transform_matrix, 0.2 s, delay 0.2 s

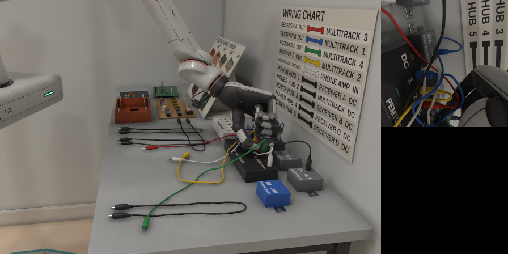R 761 153 58, 36 -62 -70, 87 49 2, 0, tips 24 53 155, 26 79 157, 9 64 89, -14 61 79, -32 59 72. Base. Camera 748 -704 422, -20 92 -34, 98 21 0
matrix: -0.332 0.873 0.358 0.761 0.619 0.488 -0.616 0.153 -0.712 0.017 -0.702 0.058; gripper: 0.000; thumb: 0.024 0.053 0.155; index: 0.026 0.079 0.157; middle: 0.009 0.064 0.089; ring: -0.014 0.061 0.079; little: -0.032 0.059 0.072
base: 0.000 0.000 0.000

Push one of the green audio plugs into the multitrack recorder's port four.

matrix: -0.334 0.872 0.357 0.756 0.618 0.489 -0.616 0.162 -0.712 0.015 -0.702 0.059; thumb: 0.026 0.066 0.149; index: 0.028 0.066 0.150; little: -0.031 0.059 0.072
